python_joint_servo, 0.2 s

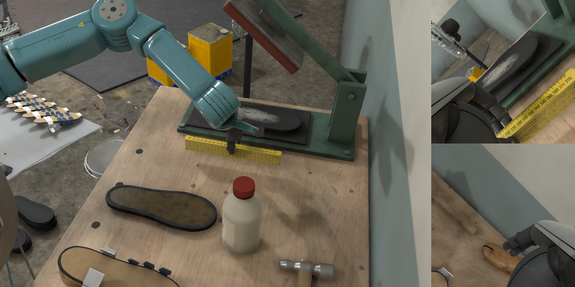R joints 112 44 -69 108 73 -98 59, 540 -189 247, 0 0 -100, 100 0 0, 96, tips 15 -12 123, 21 106 124, 4 106 125. L joints 122 43 -126 82 79 -93 126, 572 417 59, -1 0 -100, 1 -100 0, 12, tips 15 -34 124, 21 -60 125, 4 -61 125. Torso joints 228. Camera 725 -310 726, -20 72 -66, 97 26 0
right.servo_j([1.960, 0.762, -1.203, 1.881, 1.272, -1.705, 1.038])
right.gripper.move(0.096)
right.move_thumb(0.015, -0.012, 0.123)
right.move_index(0.021, 0.106, 0.124)
right.move_middle(0.004, 0.106, 0.125)
left.servo_j([2.135, 0.748, -2.205, 1.436, 1.375, -1.627, 2.203])
left.gripper.move(0.012)
left.move_thumb(0.015, -0.034, 0.124)
left.move_index(0.021, -0.060, 0.125)
left.move_middle(0.004, -0.061, 0.125)
torso.move(0.228)

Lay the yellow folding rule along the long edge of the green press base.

right.servo_j([1.956, 0.764, -1.207, 1.880, 1.270, -1.700, 1.037])
left.servo_j([2.062, 0.736, -2.191, 1.300, 1.336, -1.561, 2.121])
left.gripper.move(0.000)
left.move_thumb(0.017, -0.049, 0.119)
left.move_index(0.021, -0.050, 0.122)
left.move_middle(0.004, -0.056, 0.123)
torso.move(0.229)
